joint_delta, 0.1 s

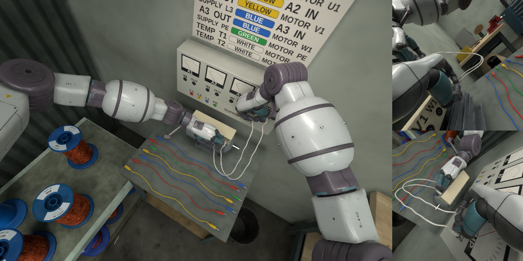R joints 101 31 -72 77 80 -83 -54, 845 -140 291, 26 -41 -88, 1 91 -42, 0, tips 26 46 133, 28 67 134, 9 54 83. L joints 104 34 -114 84 17 27 47, 759 -52 134, 25 -56 -79, 1 82 -58, 0, tips 26 -47 132, 28 -67 134, 9 -54 83. Torso joints 505. Base. Camera 336 -116 879, 49 20 -85, 49 -87 8

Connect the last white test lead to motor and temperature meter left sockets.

R501485499466501502481500t501516492i503487492m500500496 L500486496470499517508501t500485493i503513493m500500496 B500500500
